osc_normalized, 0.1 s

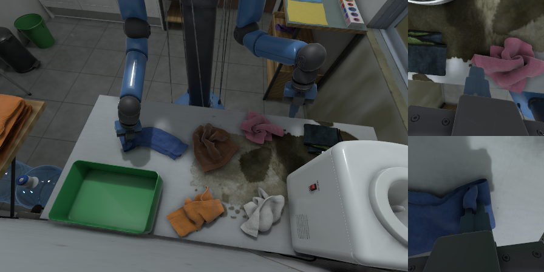R 506 -230 776, 19 -30 -94, 49 -80 35, 4. L 375 432 953, 18 17 -97, -15 -97 -20, 0. Base. Camera 823 145 1540, -45 -5 -89, -14 99 2

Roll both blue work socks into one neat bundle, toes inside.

[0.001, -0.001, 0.001, 0.031, 0.024, 0.001, 1.00, 0.000, 0.000, 0.000, 0.000, 0.000, 0.000, 1.00, 0.000, 0.000, 0.000]
